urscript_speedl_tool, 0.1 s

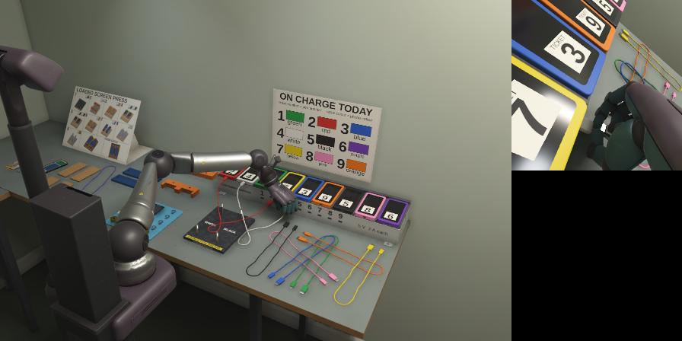R 116 959 1360, 1 100 1, 85 -1 -52, 0, tips 16 38 106, 20 52 108, 6 44 69, -10 41 61, -22 40 56. Base. Camera 1802, 0 49 87, 100 0 0

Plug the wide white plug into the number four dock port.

speedl(in_tool([0.024, -0.011, -0.002, 0.00, 0.00, 0.00]), a=5)
rq_move(255)
set_thumb([-0.001, 0.013, -0.001])
set_index([-0.001, -0.011, -0.002])
set_middle([0.000, 0.000, 0.000])
set_ring([0.000, 0.000, 0.000])
set_little([0.000, 0.000, 0.000])
set_base([0.000, 0.000, 0.00])
